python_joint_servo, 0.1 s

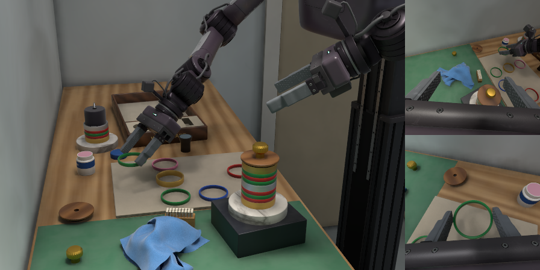R joints 39 27 -71 84 -3 -49 -111, 622 -37 88, 74 14 -66, 18 -98 0, 69. L joints -20 47 44 122 -74 2 -123, 458 333 323, 67 -51 -54, -61 -79 -1, 110. Torso joints 822. Base. Camera 922 1054 587, -37 -85 -37, -91 40 0
right.servo_j([0.684, 0.466, -1.233, 1.471, -0.059, -0.848, -1.944])
right.gripper.move(0.069)
left.servo_j([-0.344, 0.816, 0.760, 2.137, -1.292, 0.038, -2.141])
left.gripper.move(0.110)
torso.move(0.822)
base.move(0.000, 0.000, 0.000)

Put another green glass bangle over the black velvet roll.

right.servo_j([0.674, 0.497, -1.105, 1.598, -0.197, -0.947, -1.923])
right.gripper.move(0.063)
